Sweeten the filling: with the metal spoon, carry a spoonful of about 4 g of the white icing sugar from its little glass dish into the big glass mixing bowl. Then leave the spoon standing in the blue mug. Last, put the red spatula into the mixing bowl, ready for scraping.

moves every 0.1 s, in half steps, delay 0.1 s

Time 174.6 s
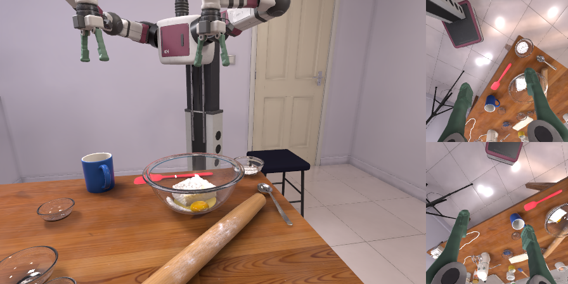C516 R401493465500600500582500443100e396454523 L498497464500600500582500443100e555444489

hold
L501500498500502500500
L504502493498506499495
L508504486497512498500
L512506479497520496491
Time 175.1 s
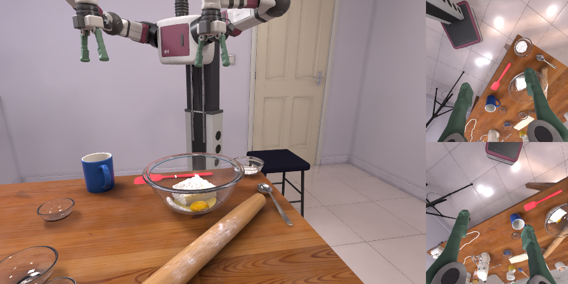C516 R401493465500600500582500443100e396454523 L499497463501600499580499440096e556444489

L514508471496526495500
R500500500 L518510464493530496495
L520512463494532494500
L519512465494534494495
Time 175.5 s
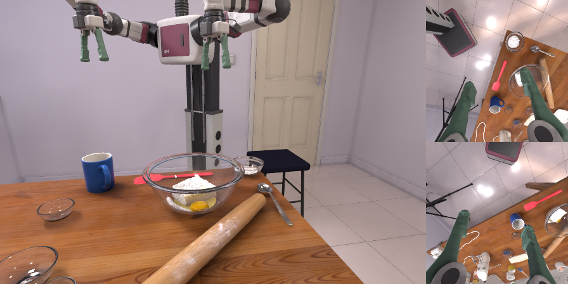C516 R401493465500600500582500443100e396454523 L502499456503600495566495425086e556449488

L519510462492534493500
L519510462492532493495
L519510462493532496500
L519512462493534496495
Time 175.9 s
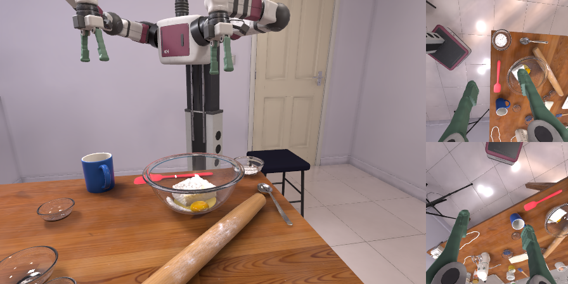C516 R401493465500600500582500443100e396454523 L506502448505599490544489411076e556456487

L518510464492534493500
L518510464492534493494
L519510462492534493500
L519510462492532493494
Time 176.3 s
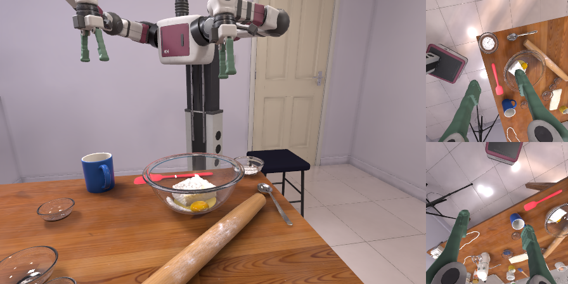C516 R401493465500600500582500443100e396454523 L511504439506598484519483403066e556460487

L518512464493532496500
L518512464493534496495
L519510462492534493500
L518508464493532492496
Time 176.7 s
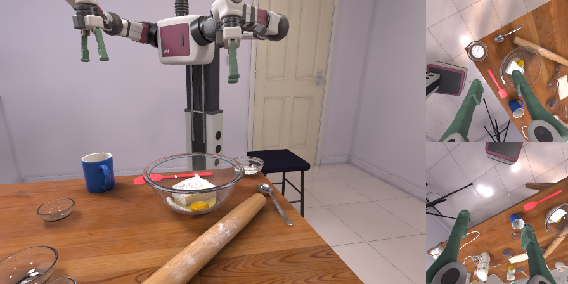C516 R401493465500600500582500443100e396454523 L515507431504597478493478403057e556464487

L518506464495532493500
L519504465496532491496
L520504468497532489500
L520502468496532486496
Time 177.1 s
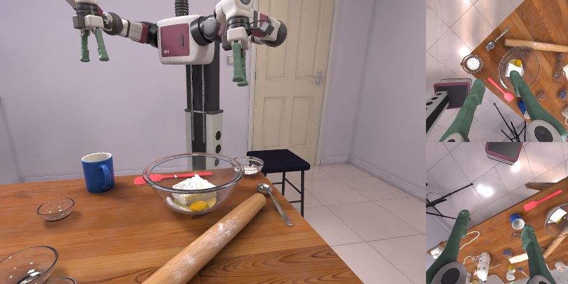C516 R401493465500600500582500443100e396454523 L519508423504596474468476408050e554469486

L520502468496532486500
L520502468498532487496
L520502468498532487500
L520502468496532486496
